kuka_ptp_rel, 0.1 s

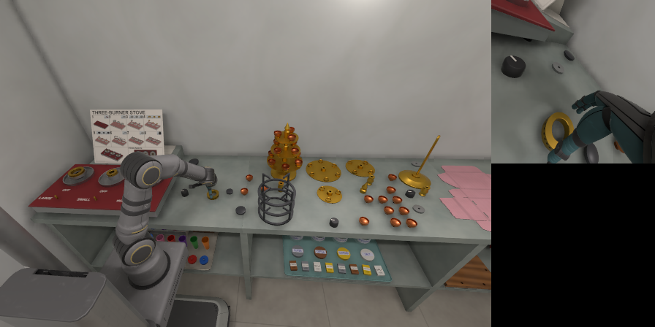R joints 40 18 10 120 58 23 -89, 464 -149 902, 0 0 -100, 99 13 1, 77, tips 12 -6 104, 18 84 105, 3 84 105. Torso joints 533. Base. Camera -304 -417 1678, 78 9 -61, 8 -100 -4

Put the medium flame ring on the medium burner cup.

PTP_REL {A1 0.58, A2 0.71, A3 0.55, A4 0.13, A5 1.25, A6 -0.54, A7 -1.64}
GRIP(77.9)
SET_thumb({thumb_x 0.0, thumb_y -1.1, thumb_z -0.3})
